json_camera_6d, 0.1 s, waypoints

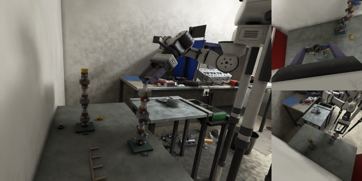R 42 -48 588, -70 70 -11, -40 -26 88, 79. Base. Camera 1167, 8 -97 -25
{"arm": {"position": [0.042, -0.048, 0.588], "rotation": [-0.588, -0.663, -0.464, -0.401, -0.259, 0.879], "gripper": 0.079}, "base": [0.000, 0.000, 0.000]}

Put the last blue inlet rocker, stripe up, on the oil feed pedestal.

{"arm": {"position": [0.041, -0.024, 0.594], "rotation": [-0.589, -0.662, -0.463, -0.403, -0.256, 0.879], "gripper": 0.070}, "base": [0.000, 0.001, 0.000]}
